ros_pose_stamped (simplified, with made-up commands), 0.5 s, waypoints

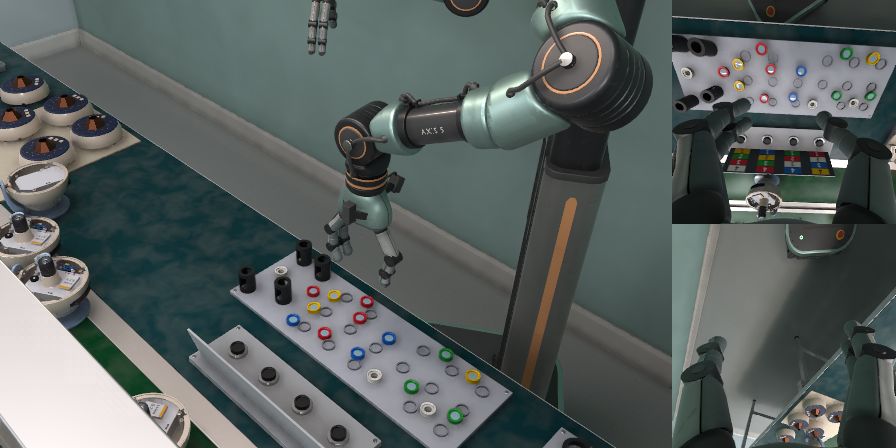R 433 -237 266, 0 0 -100, 0 100 0, 126, tips 0 -75 146, 12 74 147, -12 74 147. L 213 396 170, 0 0 -100, -85 52 0, 72, tips 0 45 146, 12 -44 147, -12 -44 147. Base. Camera 61 1229 893, 18 -77 -61, -97 -23 1
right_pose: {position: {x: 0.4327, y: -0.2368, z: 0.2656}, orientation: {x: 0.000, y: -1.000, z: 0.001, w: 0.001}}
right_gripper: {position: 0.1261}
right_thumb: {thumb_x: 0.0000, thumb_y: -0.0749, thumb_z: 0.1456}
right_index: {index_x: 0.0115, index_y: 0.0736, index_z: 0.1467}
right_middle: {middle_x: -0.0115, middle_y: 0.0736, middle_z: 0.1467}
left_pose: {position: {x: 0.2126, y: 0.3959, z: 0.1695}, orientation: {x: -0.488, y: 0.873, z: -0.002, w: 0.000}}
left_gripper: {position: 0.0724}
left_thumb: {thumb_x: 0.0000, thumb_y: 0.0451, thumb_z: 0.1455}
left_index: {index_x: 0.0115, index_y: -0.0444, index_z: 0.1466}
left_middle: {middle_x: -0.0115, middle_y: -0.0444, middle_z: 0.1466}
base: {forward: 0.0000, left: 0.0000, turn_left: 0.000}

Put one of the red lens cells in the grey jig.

right_pose: {position: {x: 0.4321, y: -0.2370, z: 0.2658}, orientation: {x: 0.000, y: -1.000, z: 0.001, w: 0.000}}
left_pose: {position: {x: 0.2156, y: 0.3751, z: 0.0539}, orientation: {x: -0.502, y: 0.865, z: 0.000, w: -0.001}}
left_gripper: {position: 0.0397}
left_thumb: {thumb_x: 0.0000, thumb_y: 0.0292, thumb_z: 0.1445}
left_index: {index_x: 0.0115, index_y: -0.0290, index_z: 0.1462}
left_middle: {middle_x: -0.0115, middle_y: -0.0290, middle_z: 0.1462}
base: {forward: 0.0002, left: -0.0002, turn_left: 0.000}
